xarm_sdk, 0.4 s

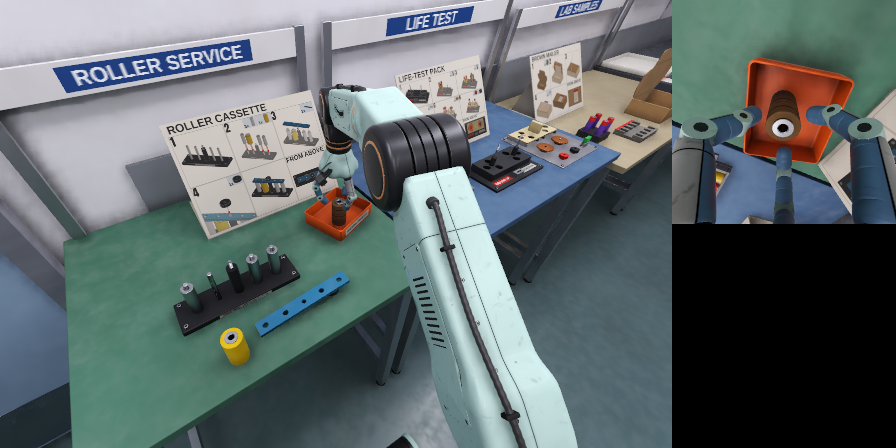R 583 -203 89, 0 0 -100, 100 0 0, 52, tips 0 -34 147, 30 17 147, -30 17 146. Base. Camera 46 164 605, 61 -41 -68, -56 -83 0
arm.set_servo_cartesian([583.3, -203.3, 88.6, -179.8, 0.3, 89.8])
arm.set_gripper_position(314)
arm.move_thumb(0.0, -34.1, 147.0)
arm.move_index(29.7, 17.3, 146.7)
arm.move_middle(-29.5, 17.2, 146.4)
base.move(0.0, 0.0, 0.0)

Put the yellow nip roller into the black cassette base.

arm.set_servo_cartesian([558.6, -157.9, 143.4, -179.7, 0.3, 89.8])
arm.set_gripper_position(336)
arm.move_thumb(0.0, -36.1, 147.0)
arm.move_index(30.2, 17.6, 146.6)
arm.move_middle(-31.5, 18.2, 146.4)
